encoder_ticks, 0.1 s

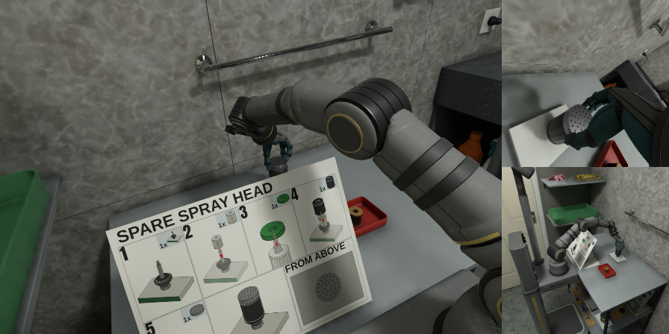R joints -19 53 -9 58 -33 66 94, 627 36 129, 0 0 -100, 38 -93 0, 51, tips 15 7 105, 19 72 106, 4 71 106. Torso joints 588. Base. Camera 4 336 575, 79 -28 -55, -40 -91 -10
1836,2656,1949,2714,1675,2801,3123,51,15,7,105,19,72,106,4,71,106,588,0,0,2048

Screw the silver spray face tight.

1839,2607,1957,2799,1649,2712,3071,60,14,1,105,18,78,106,4,77,106,588,0,0,2048
